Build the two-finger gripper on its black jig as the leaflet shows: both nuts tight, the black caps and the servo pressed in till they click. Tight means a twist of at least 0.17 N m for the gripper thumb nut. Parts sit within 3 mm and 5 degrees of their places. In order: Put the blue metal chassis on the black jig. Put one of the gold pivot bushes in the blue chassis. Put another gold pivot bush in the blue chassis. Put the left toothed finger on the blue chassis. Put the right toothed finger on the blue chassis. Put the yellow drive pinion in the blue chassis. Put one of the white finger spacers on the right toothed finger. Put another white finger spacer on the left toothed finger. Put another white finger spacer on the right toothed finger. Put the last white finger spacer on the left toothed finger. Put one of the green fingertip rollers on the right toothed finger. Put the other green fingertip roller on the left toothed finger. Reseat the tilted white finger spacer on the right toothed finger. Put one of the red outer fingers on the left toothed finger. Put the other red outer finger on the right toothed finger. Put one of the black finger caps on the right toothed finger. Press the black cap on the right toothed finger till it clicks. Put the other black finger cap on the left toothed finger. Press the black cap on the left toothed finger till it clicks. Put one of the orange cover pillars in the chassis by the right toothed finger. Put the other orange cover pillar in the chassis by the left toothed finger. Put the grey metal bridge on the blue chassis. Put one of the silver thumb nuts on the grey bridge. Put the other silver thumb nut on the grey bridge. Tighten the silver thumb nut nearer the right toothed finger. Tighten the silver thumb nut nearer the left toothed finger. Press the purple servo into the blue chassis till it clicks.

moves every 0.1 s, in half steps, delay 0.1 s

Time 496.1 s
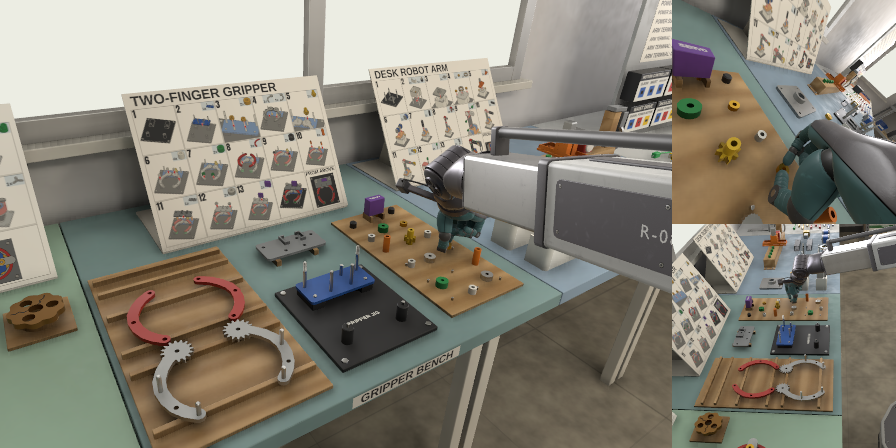C528 R562624462499600500553501585000t518535604i519559604m507533572r492529565l483531558e557568414

R500496502m500500504r499501502l501500505
Rt499502499i500497499m500501504r499500502
Rm500501503l500500503
Rt500502499r500500501
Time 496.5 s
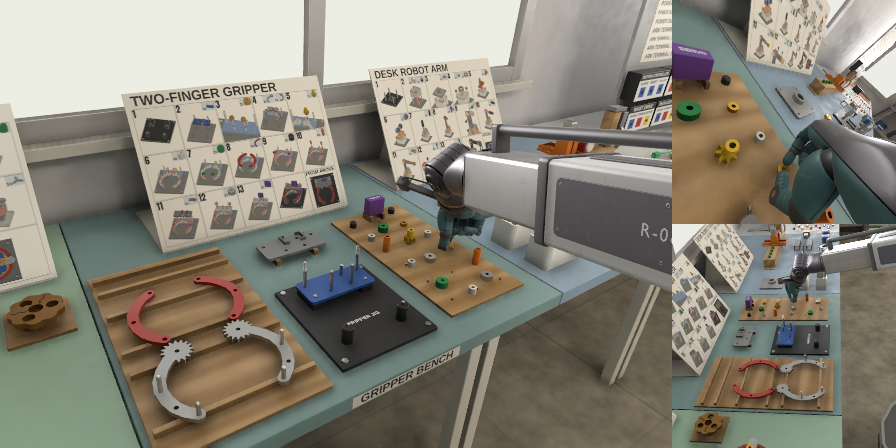C528 R562624462499600500553501585000t517536604i519559604m507533576r492530569l483531561e557567414

Rm500500502l500500502
Ri501496498
hold
hold
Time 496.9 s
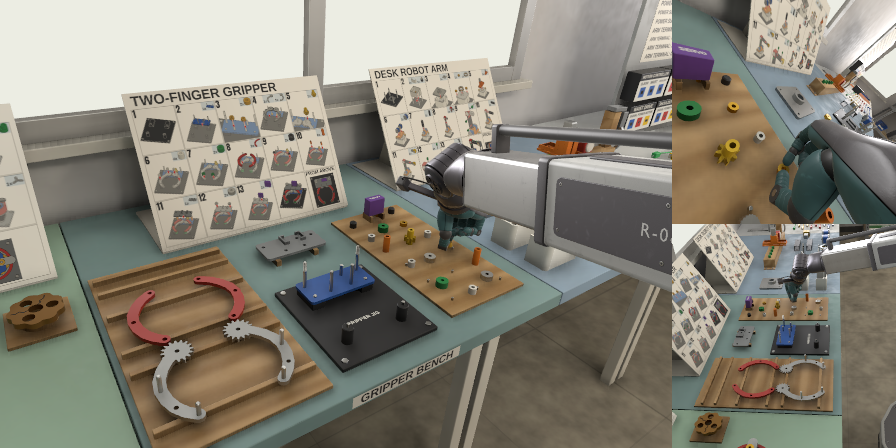C528 R562624462499600500553501585000t518536604i519559605m507533578r492530571l482531563e557567414

R498498502
R495498505
R493500505
R493500505
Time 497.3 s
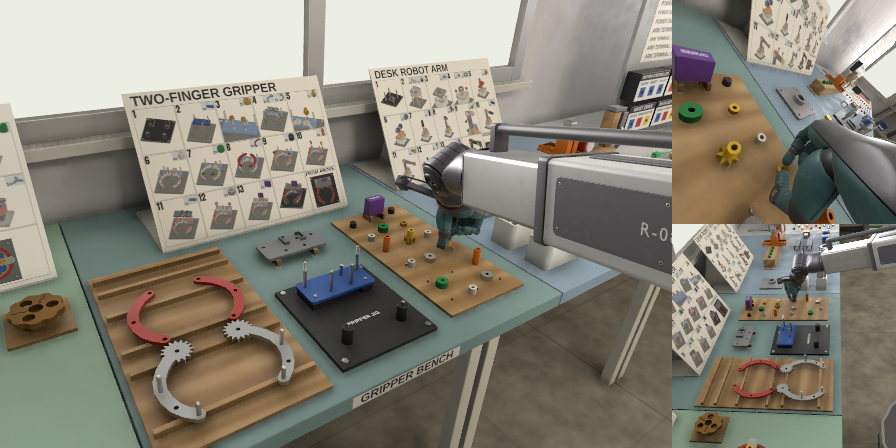C528 R561623462499600500553501585000t518536604i519559605m507533578r492530571l482531563e556567414

R495504505
R497508504
R498508502
R498506500
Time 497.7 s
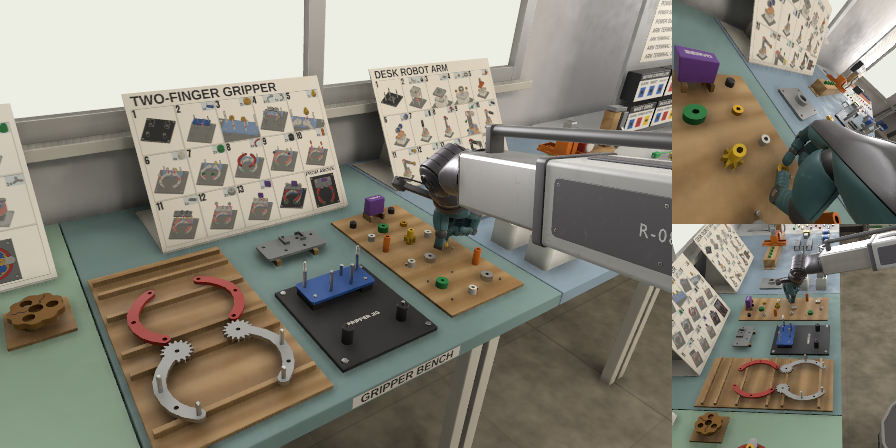C528 R560625463499600500553500585000t518536604i519559605m507533578r492530571l482531563e556568415

hold
hold
Rt500501499i500497498
Rt500501500i500499500
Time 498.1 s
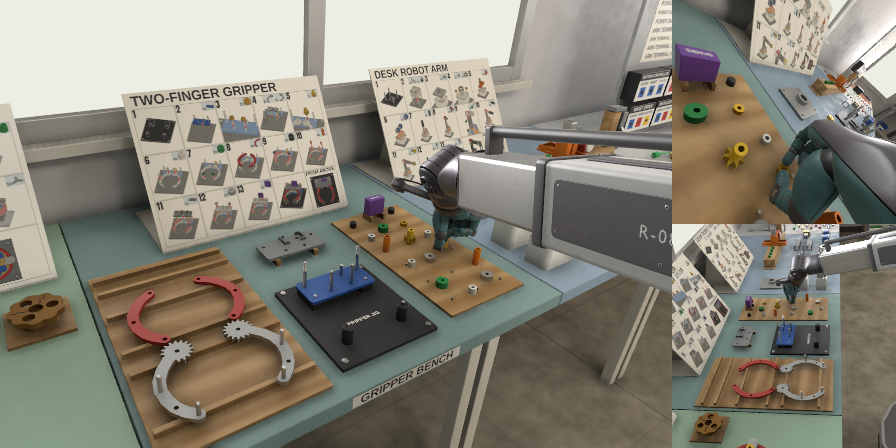C528 R560625463499600500553500585000t518536604i519559605m507533578r492530571l482531563e556568415

Rt500499500i500501500l501500500
Rl499500500
Rt500498500i500501500l499500500
Rt500496500i499505500m500501503r500501503l500500502
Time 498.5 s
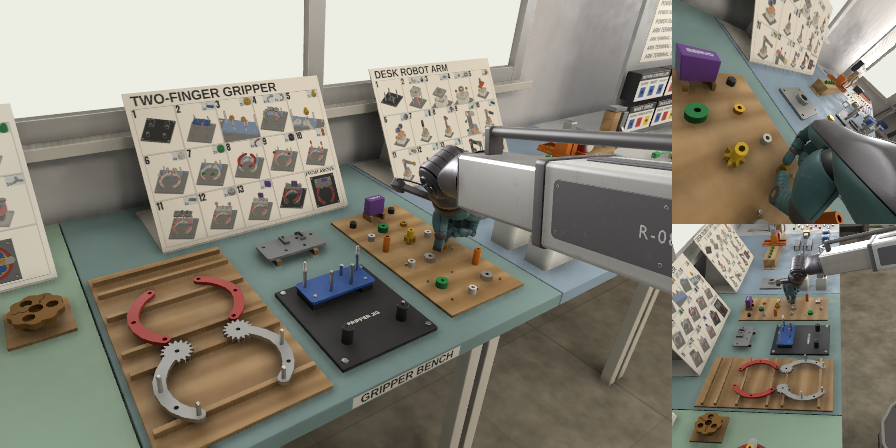C528 R560625463499600500553500585000t518535604i519560605m507533578r492530570l482531562e555568415

Rt500493502i499507501r500501505l501501506
Rt500496501m500501503r500501506l501501506
Rt500498500m500501503r499501503l500501505
Rm500501503r499500502
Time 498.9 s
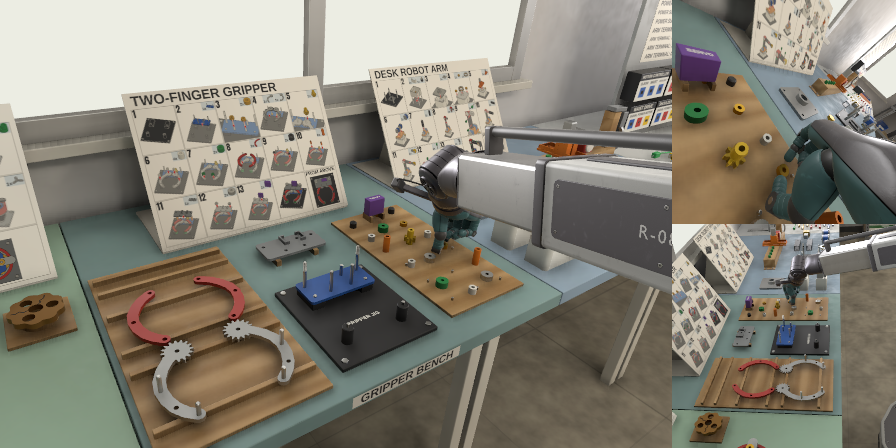C528 R560625463499600500553500585007t518529605i518567606m507535582r491531577l482531569e556568415

Rm500501503r500500501l500501502
R500502500m500501503l500501502
Rm499501503
R502504500
hold
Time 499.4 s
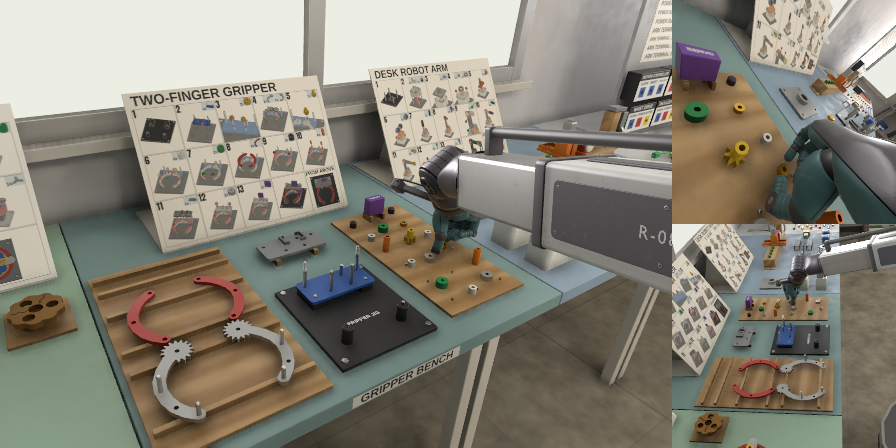C528 R560625463499600500553500585007t518529604i518567606m506536586r492531578l482532570e556569415

hold
R500502502
hold
hold
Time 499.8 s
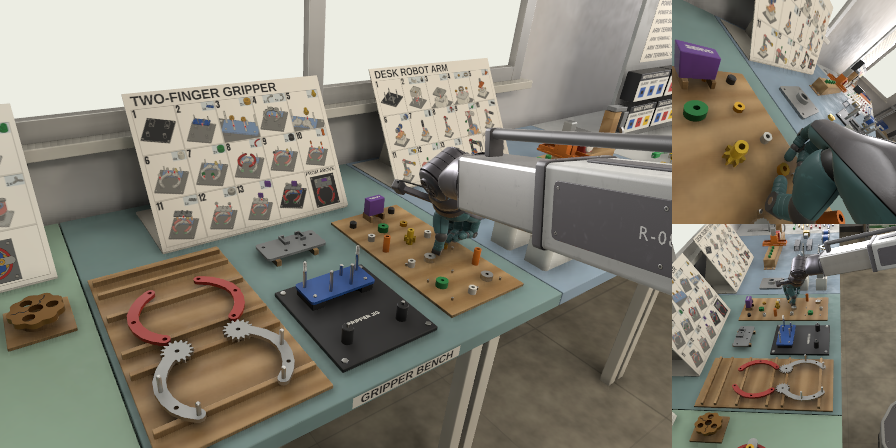C528 R560626463499600500553500585008t518529604i518567606m506536587r492531578l482532570e556569415

hold
R500500500i500499499
Rt500503498i500496498m500500499r500500498l501500499
Rt500502500i500498500m500501500r499500500l501500500
R500500500t500501500i500499500
Rt500503499i500497499m500499498r500499498l501500499
Rt499500500i500499500m500500501r501500500l500500501
R500502500t500501500i500497499m501500500r500500499l501500500
Rt500499501i500501501m500501502r500500501l500500501
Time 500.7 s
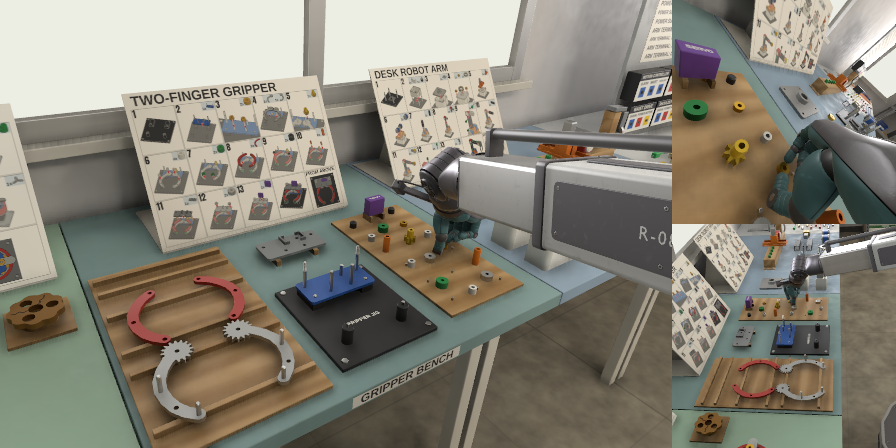C528 R560626463499600500553500585003t517532603i518563605m506536586r492531578l482532570e556569415

Ri500501500
R500502502
R500504502
hold
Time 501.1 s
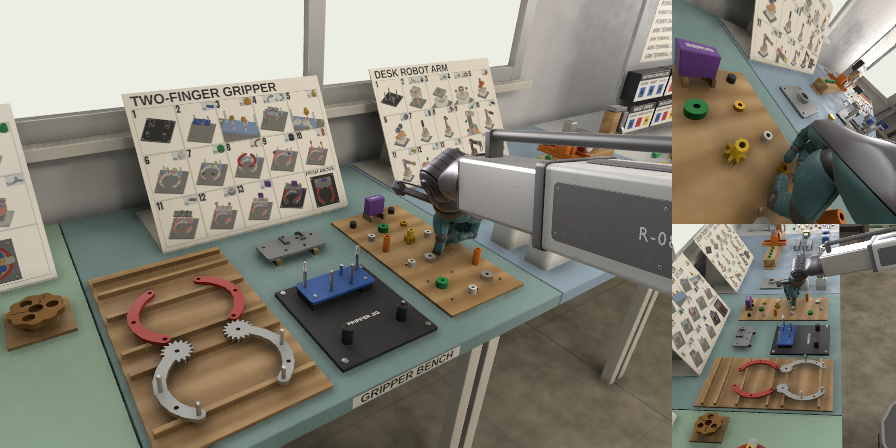C528 R560626463499600500553500585004t518531604i518564605m506537587r491531578l482532570e556570415

R500502500
hold
R498504500
hold
R500504502i500500501
R500506502
Ri499501502
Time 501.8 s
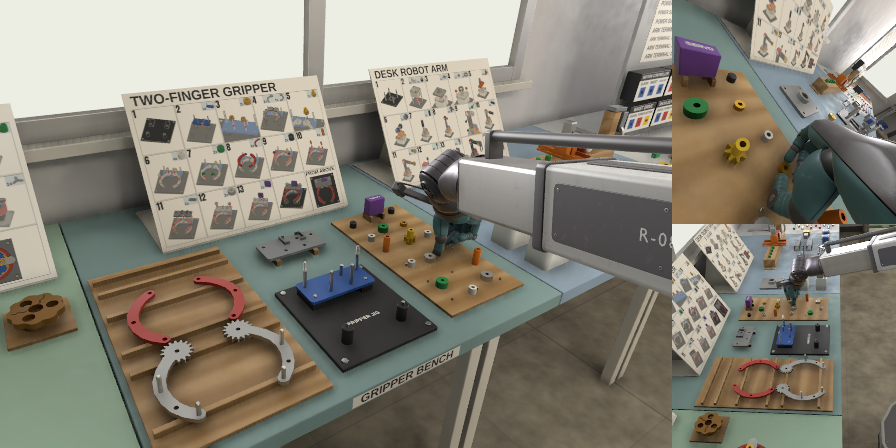C528 R560627463499600500553500585003t518531604i519563604m506537587r491531578l482532570e556570415

R500500502
R500500500
R500502500
hold
hold
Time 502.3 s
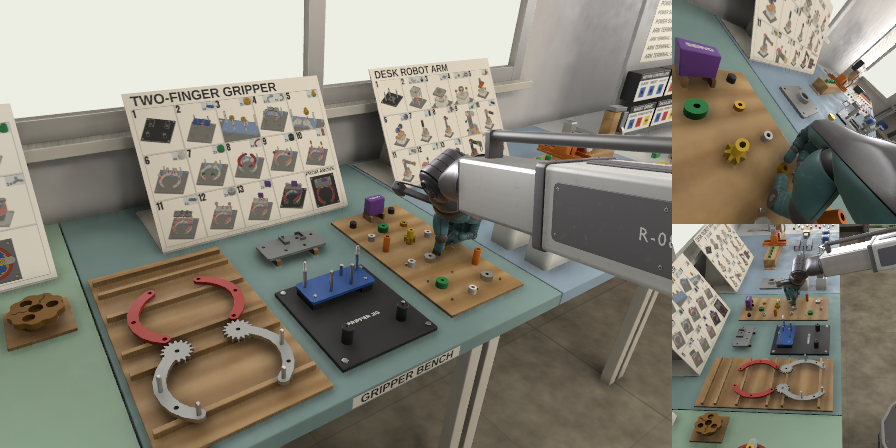C528 R560626463499600500553500585004t518531604i518564605m506537587r491531578l482532570e556570415

Ri499502501
Rt500502500i500499500
R500504500t500505500i501495499
hold
R500504500i501495499
R500506500t500500499i500499499m500499499r500500499
Rt500502498i500497499m500498496r500499496l501500497
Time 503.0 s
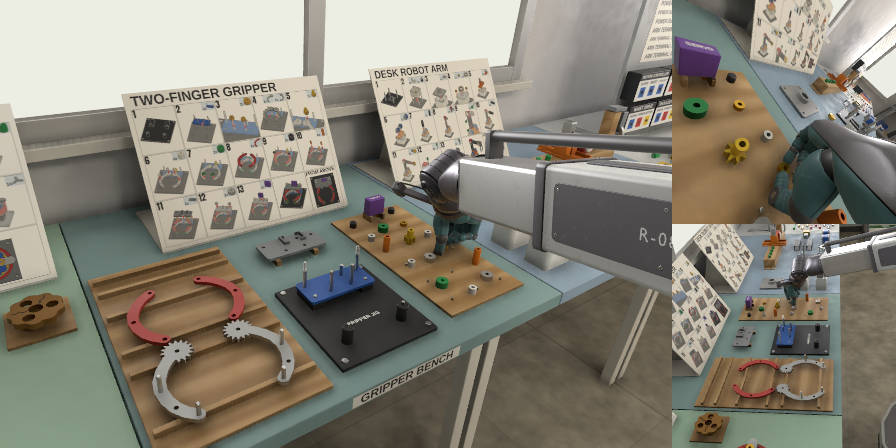C528 R560626463499600500553500585000t517534605i519561604m506537587r491531578l482532570e556570414

Ri500498499l502499496
Rt501504498i501497499m500498496r500499496
Rm500498496r500499496l501499496
Rm501498496r500499496
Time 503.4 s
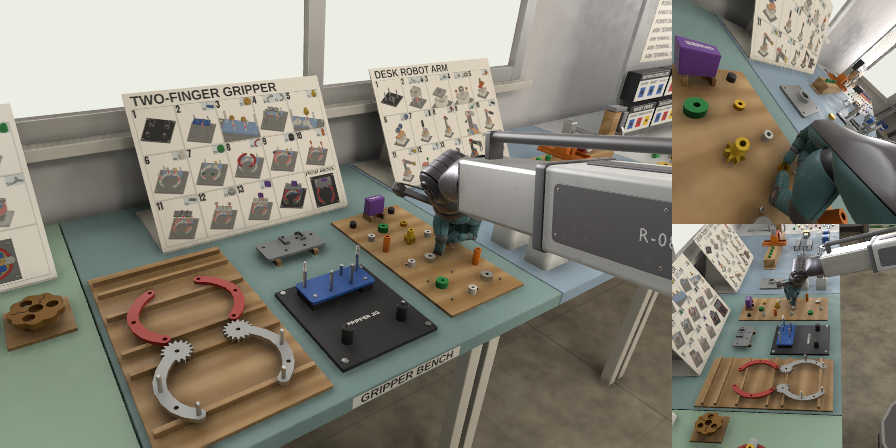C528 R560627462499600500553500585000t518535603i519561603m506534583r492530574l483531566e556570414

Rm501499496r500499496l501500497
Rm500499496r500499496l501500497
hold
Rt500502499m500500497r500500497
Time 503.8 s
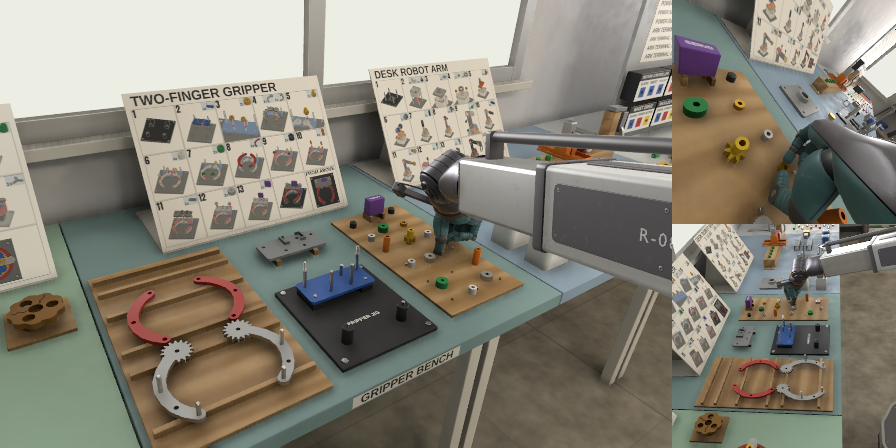C528 R560627462499600500553500585000t518535603i519561603m507532576r492529569l483530561e556570414

hold
hold
R498502502m500500499r500500497
R498500502
R500496502
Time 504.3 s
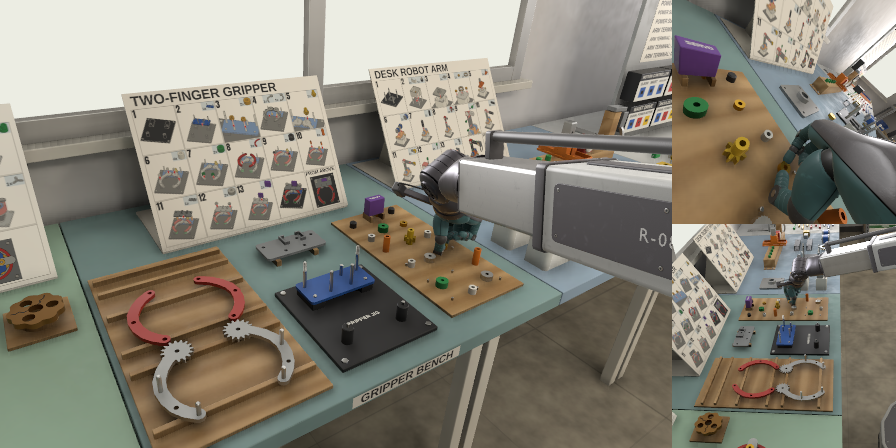C528 R560627462499600500553500585000t518535604i519561604m507533575r492529568l483530560e556570414

R500494500
R500492500
R500492502
R500492502
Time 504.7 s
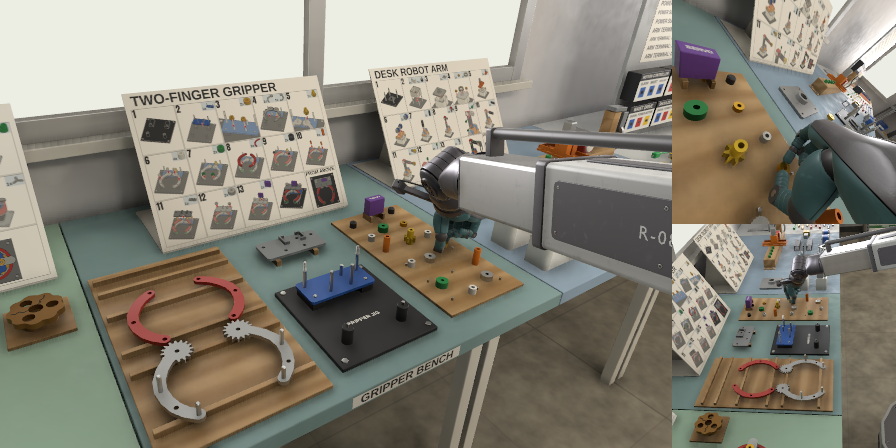C528 R560625462499600500553500585000t518535604i519561604m507533575r492529568l483530560e556568414

R500492500
hold
hold
R500500502
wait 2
R498482498500506500500
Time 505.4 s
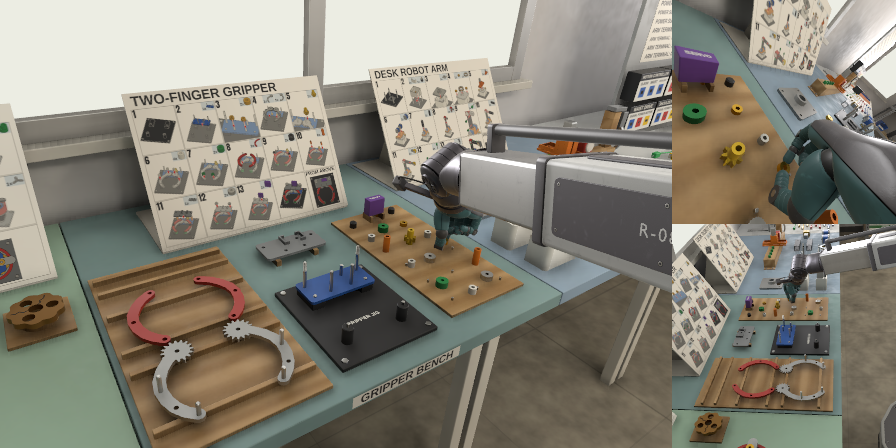C528 R560624462499600500553501585000t518535604i519561604m507533575r492529568l483530560e556567414

R493464495500514500500
R478454483500522500500
R460452469498530500500
R444458455498538500500
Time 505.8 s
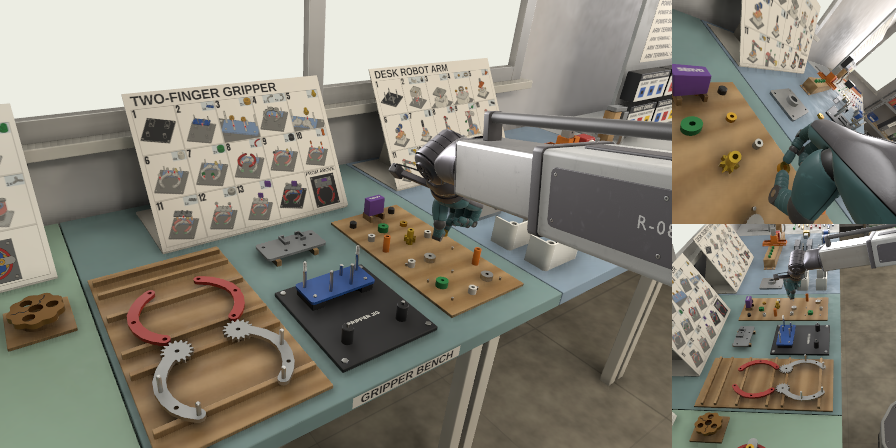C528 R557616459499600500564501577000t518535604i519561604m507533575r492529568l483530560e549559413

R430468443500544500500
R421478438500544498500
R421484436498544498500
R421488434498544500500
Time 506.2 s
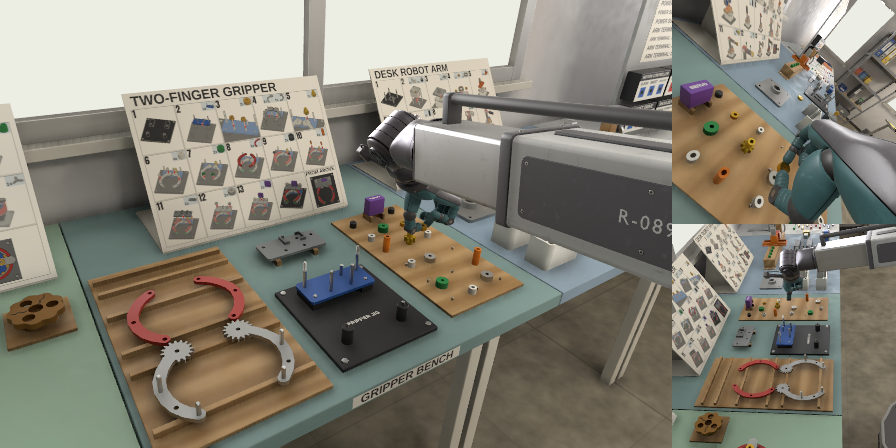C528 R541609447499600501585500553000t518535604i519561604m507533575r492529568l483530560e529555406

R421488434498544500500
R421488436498544500500
R421490438496544501500
R428498441496540501500
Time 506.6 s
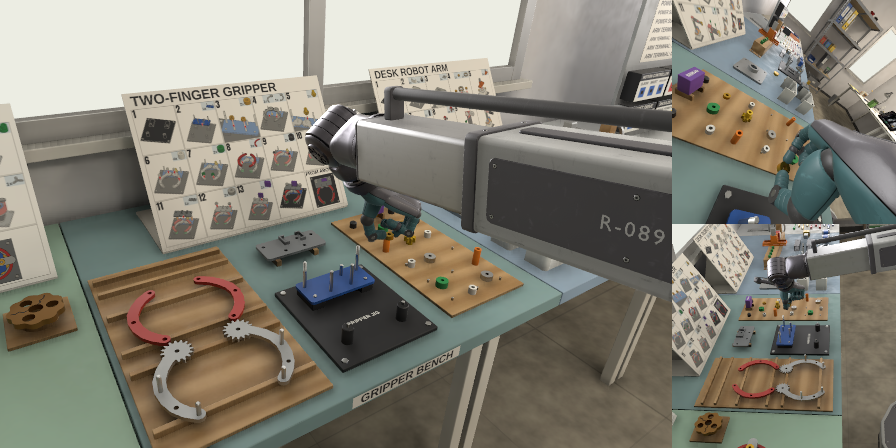C528 R524606432499600502598500521000t518535604i519561604m507533575r492529568l483530560e510553402

R437508450498534500500
R459522467498526500500
R480530483496516501500
R493520493496508503500
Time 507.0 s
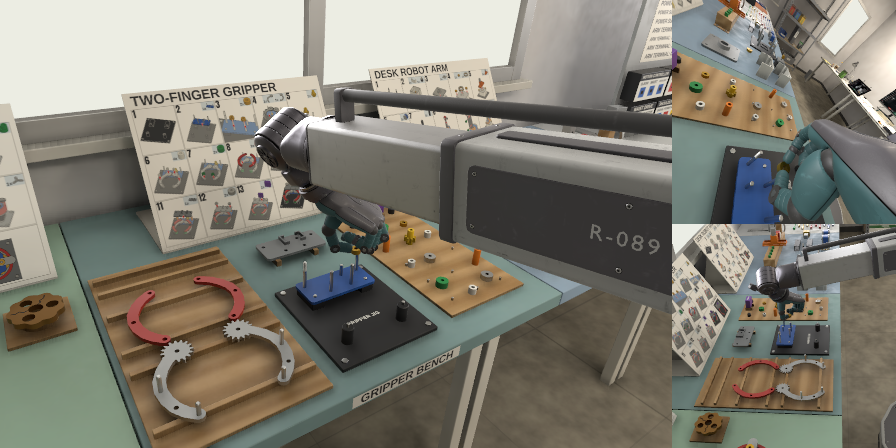C528 R513609422500600501600500498000t518535604i519561604m507533575r492529568l483530560e500556400

R498506500
R500500502500500500500
hold
hold
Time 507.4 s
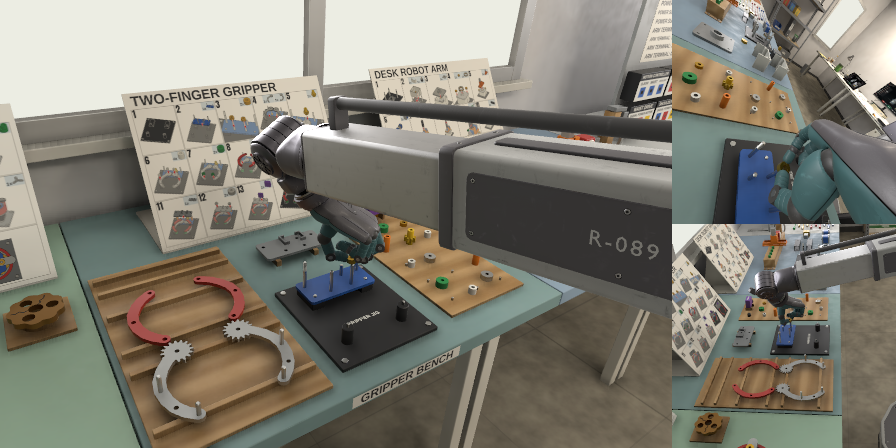C528 R512610421500600501600500496000t518535604i519561604m507533575r492529568l483530560e500557400

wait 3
R504500499
R504502497
R504504499
R502506502
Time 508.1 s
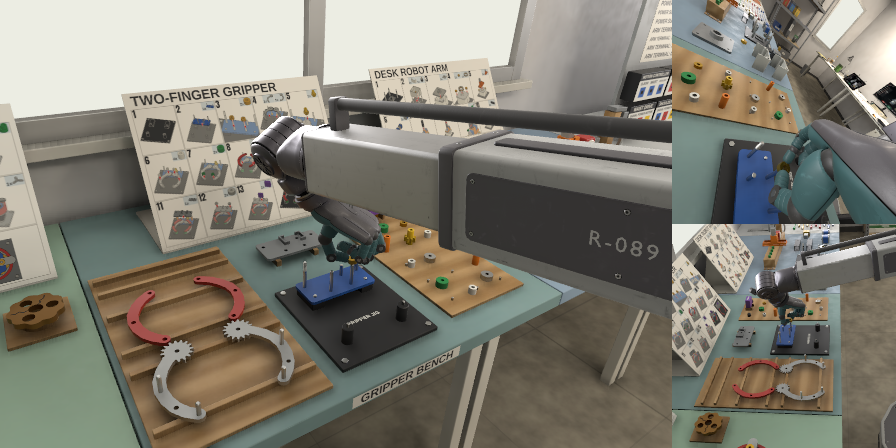C528 R512611421500600501600500496000t518535604i519561604m507533575r492529568l483530560e501557400

R500506502
R500508500
R500510500
R500510502
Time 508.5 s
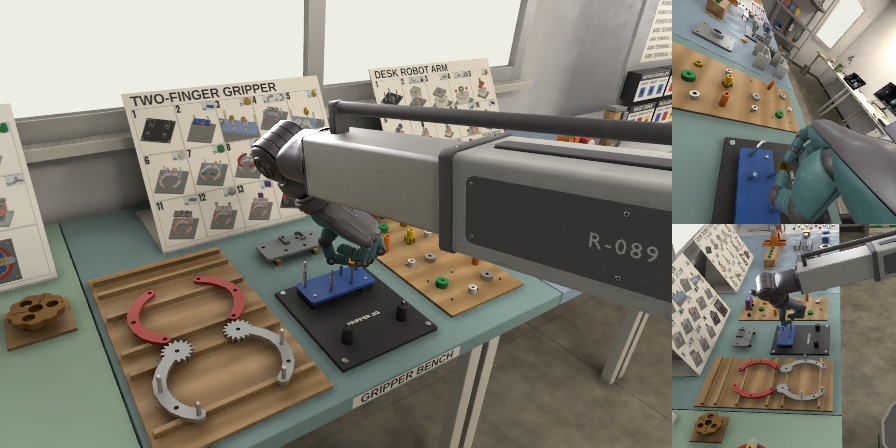C528 R512612421500600501600500496000t518535604i519561604m507533575r492529568l483530560e501558400

R502510502
R502512502
R500512502
R500510502
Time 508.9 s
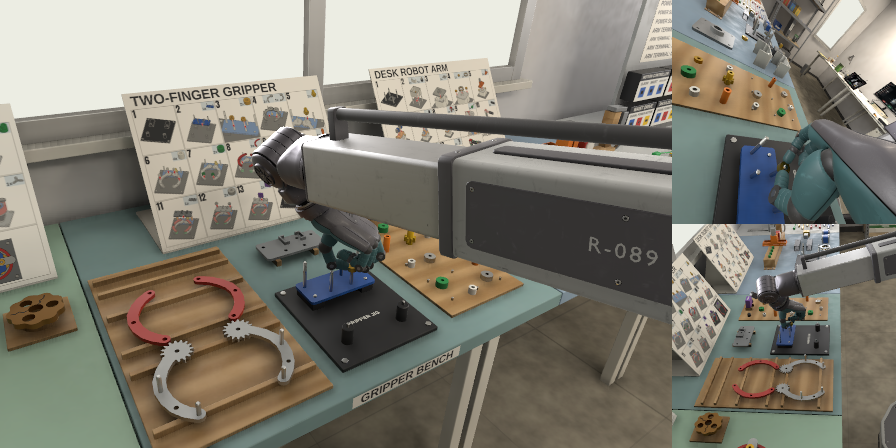C528 R512615421500600501600500496000t518535604i519561604m507533575r492529568l483530560e501561400

R500510500
R500510500
R500510502
R502510502
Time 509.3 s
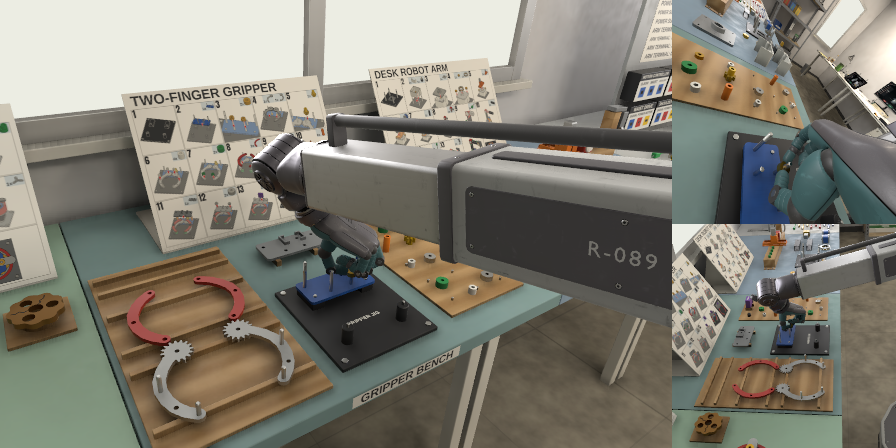C528 R512617421500600501600500496000t518535604i519561604m507533575r492529568l483530560e500563400

R502512500
R500512500
R500510502
R500506502
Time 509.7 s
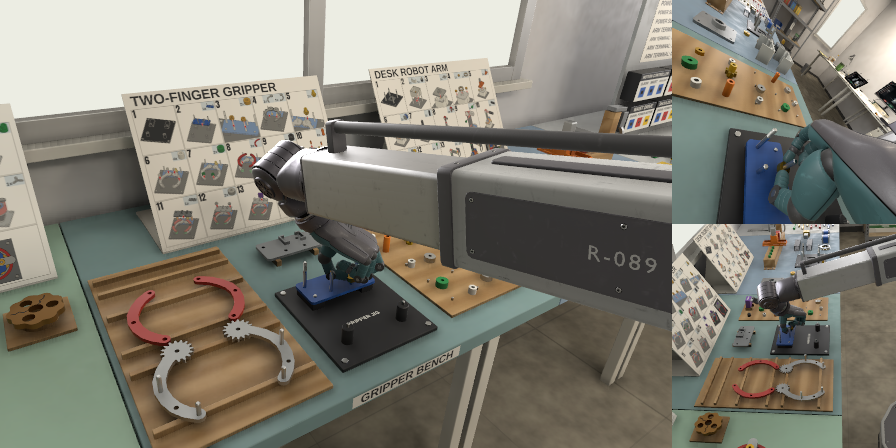C528 R512620421500600501600500496000t518535604i519561604m507533575r492529568l483530560e500565400

hold
hold
R502502502i500497499
R502504502t500501500i500499500r500500499l500501500
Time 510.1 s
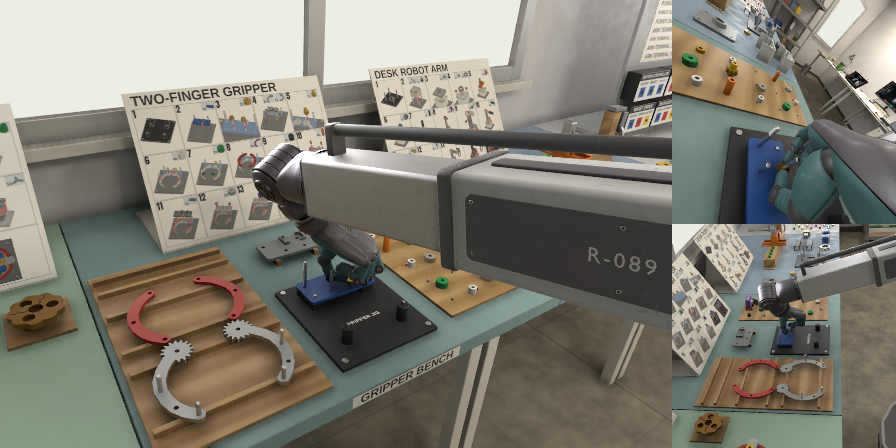C528 R512620421500600501600500496000t518535603i519561604m507533575r492529568l483530560e500565400

Rt500499500i500501500r500500501l500500501
R500502502r499500500l500500501
R500504502t500499500i500501500r500500499l500499500
Rt500498500i500501500r500500499
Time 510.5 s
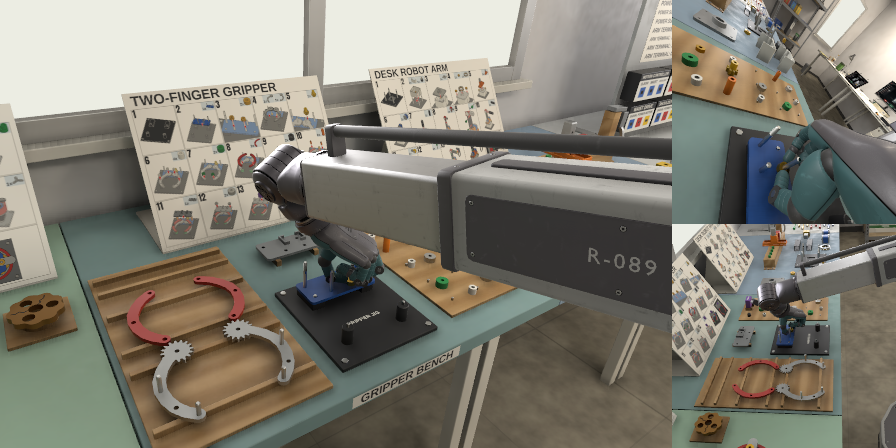C528 R512621421500600501600500496000t518535603i519562604m507533575r492529568l483530560e500566400

Rt500496501i500503500l501500500
R500494500t500494502i499506501m500501504r500501503l500501502
R500478500t500496500m500502508r500500504l500500502
R503460504i499502501m500503508r500500505l500501507
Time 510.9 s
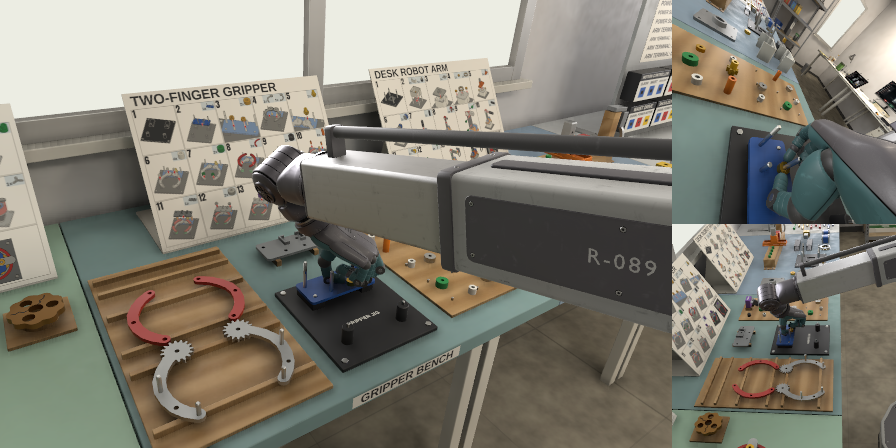C528 R512620421500600501600500496005t518529605i519567605m507533577r492529570l483530561e500564400

R508444513500492500500i499500500m499502507r499502506l500501508
R514438528500484500500t499500500r499502505l500502507
R528456557500474500500i500499500m500501503
R539482582500464500500m500501502r500501501
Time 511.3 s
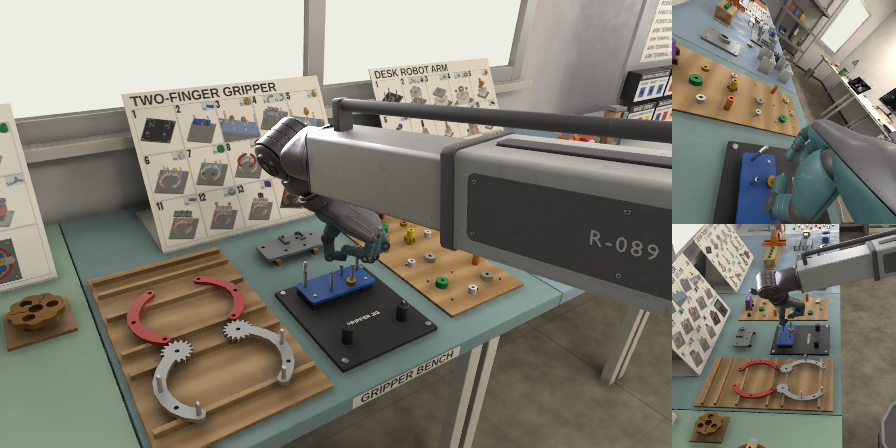C528 R514608426499600501600501505008t518529604i518567605m506535585r491531577l482532569e504554403

R545496593500458500500l500501502
R547504595502458500500
R547506595502458500500
R547506595502458500500l500500501
